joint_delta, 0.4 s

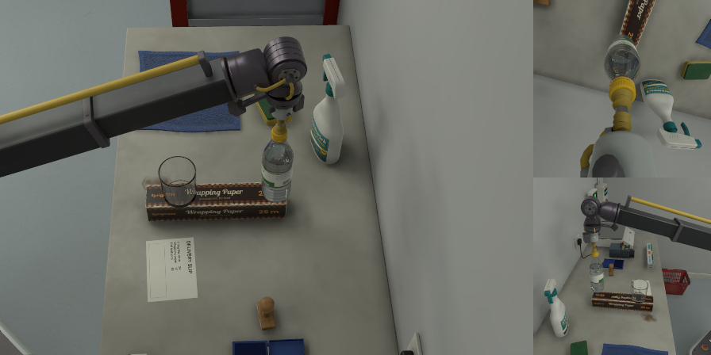R joints -53 105 286 222 0 -105 -24, 626 761 306, 0 0 -100, -98 22 0, 0. Torso joints 641. Camera 1195 53 1457, -37 43 -82, 74 67 3

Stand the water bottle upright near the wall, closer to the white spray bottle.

R526480532545500519306500
